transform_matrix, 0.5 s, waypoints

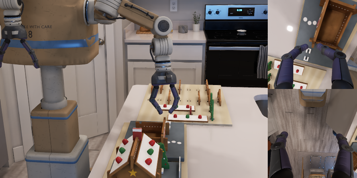R 347 7 291, 0 0 -100, 0 100 0, 126, tips 0 -74 146, 0 74 147. L 344 560 123, 18 7 -98, 32 -95 -1, 21, tips 0 19 145, 0 -19 146. Base. Camera 1588 616 604, -94 -13 -30, -13 99 -2
right matrix: -1.000 -0.001 -0.003 0.347 -0.001 1.000 -0.004 0.007 0.003 -0.004 -1.000 0.291; gripper: 0.126; thumb: 0.000 -0.074 0.146; index: 0.000 0.074 0.147
left matrix: 0.932 0.318 0.175 0.344 0.310 -0.948 0.071 0.560 0.189 -0.012 -0.982 0.123; gripper: 0.021; thumb: 0.000 0.019 0.145; index: 0.000 -0.019 0.146
base: 0.000 0.000 0.000

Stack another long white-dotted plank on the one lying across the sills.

right matrix: -1.000 -0.001 -0.001 0.347 -0.001 1.000 -0.003 0.007 0.001 -0.003 -1.000 0.291
left matrix: 0.515 0.847 0.129 0.195 0.818 -0.531 0.222 0.571 0.256 -0.009 -0.967 0.131; gripper: 0.022; thumb: 0.000 0.020 0.146
base: 0.000 0.000 -0.001
